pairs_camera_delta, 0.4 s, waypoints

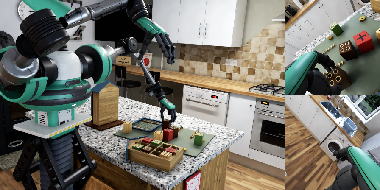R 45 -123 895, -5 97 23, 89 15 -43, 96, tips 15 -12 123, 21 106 124, 4 106 125, -13 107 122, -28 104 102. L 156 159 1656, -5 97 22, -87 -16 47, 38, tips 15 -19 124, 24 -72 125, 6 -71 125, -10 -40 62, -21 -39 56. Base. Camera 608, 5 -97 -23

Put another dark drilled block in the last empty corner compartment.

R: position x=+0 y=+0 z=-1 | L: position x=+46 y=-53 z=-40 grip=-15 thumb thumb_x=+1 thumb_y=-18 thumb_z=-3 index index_x=-1 index_y=+10 index_z=-2 middle middle_x=+0 middle_y=+10 middle_z=-3 ring ring_x=+0 ring_y=+0 ring_z=-4 little little_x=+0 little_y=+0 little_z=-3 | base forward=+0 left=+0 turn_left=+0.0
